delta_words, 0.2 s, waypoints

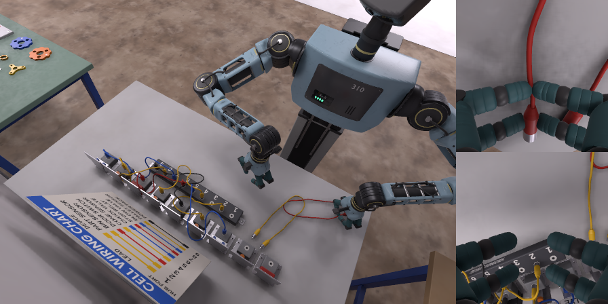R 140 774 402, 0 100 0, 54 0 -84, 25, tips 19 -21 109, 19 21 109, -19 21 109, -19 -21 109. L 512 926 312, 0 100 1, -24 -1 97, 0, tips 19 7 107, 19 -8 107, -19 -13 107, -19 11 107. Base. Camera 930, 5 84 54, 100 -6 0

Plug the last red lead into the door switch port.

R right 0 tipaway 0t500499500i500500500m500501500r500499500 L left 42 up 87 away 1 tipaway 4 cw 5 tipleft 2 open 1t500491493i500514488m500514489r500486489 B500501500
